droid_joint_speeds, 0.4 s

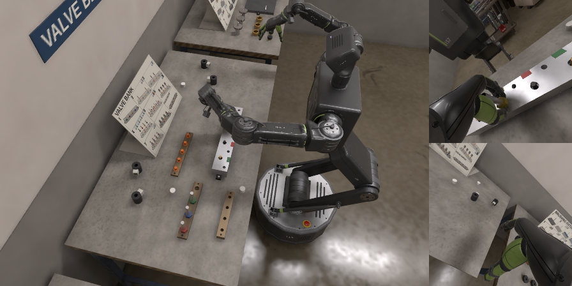R joints 109 105 -78 118 -89 83 -167, 335 -472 218, -1 -1 -100, 100 0 -1, 96, tips 15 -12 123, 23 106 124, 6 106 125, -10 40 66, -21 39 60. L joints 93 14 -101 64 127 -104 -127, 452 74 66, 1 -1 -100, 100 5 1, 21, tips 14 -29 124, 24 -64 125, 7 -66 125, -10 -43 56, -22 -42 51. Torso joints 349. Base. Camera 282 1033 1212, 15 -59 -80, -97 -24 -1

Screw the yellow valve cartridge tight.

[0.00, 0.00, 0.00, 0.00, 0.00, 0.00, 0.00, 0.00, 0.000, 0.000, 0.000, 0.000, 0.000, 0.000, 0.000, 0.000, 0.000, 0.000, 0.000, 0.000, 0.000, 0.000, 0.000, 0.01, -0.13, -0.04, -0.05, -0.17, -0.21, -0.48, 0.94, 0.000, 0.000, 0.000, 0.000, 0.000, 0.000, -0.001, 0.002, -0.001, 0.000, 0.000, 0.000, 0.000, 0.000, 0.000, -0.001, 0.000, 0.000, 0.000]
